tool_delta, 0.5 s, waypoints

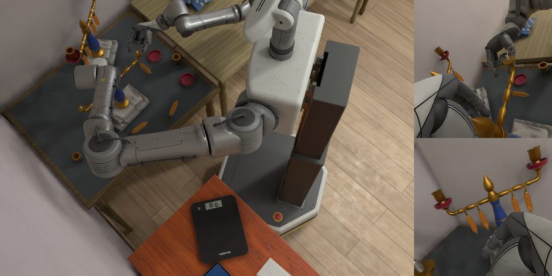R -388 1509 999, -41 54 -74, -88 0 48, 16, tips 15 28 134, 16 73 136, 7 47 80, -11 43 71. L -460 1440 832, 0 100 -1, 7 -1 -100, 39, tips 14 -24 134, 25 -78 135, 6 -79 135, -11 -78 131. Base. Camera 1702, -6 92 38, 100 7 0

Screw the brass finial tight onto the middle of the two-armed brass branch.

R500500501500500500499t500499500i500500500m499500500r500500500 L502498500501501393501t500500500i500500500m500501500r500500500
